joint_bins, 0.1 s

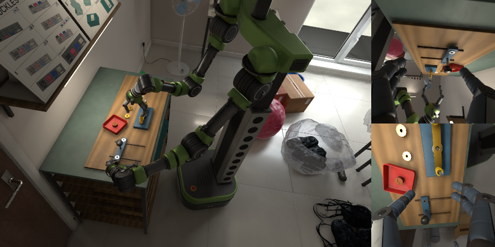R joints -27 20 103 -25 -92 -144, 571 -25 1046, -2 1 -100, -96 29 2, 72, tips 0 -45 146, 12 44 146, -12 44 146. L joints 23 35 60 -123 85 -23, 645 282 1004, -22 -68 -70, 95 -30 0, 107, tips 0 63 145, 12 -61 146, -12 -61 147. Torso joints 714. Base. Camera 558 919 2082, -19 -62 -76, -98 17 11

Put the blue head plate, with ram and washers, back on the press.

123 137 112 125 133 135 147 128 128 128 128 128 128 128 128 128 128 128 128 128 128 128 216 128 128 128 128 128 128 128 128 128 128 128 128 128
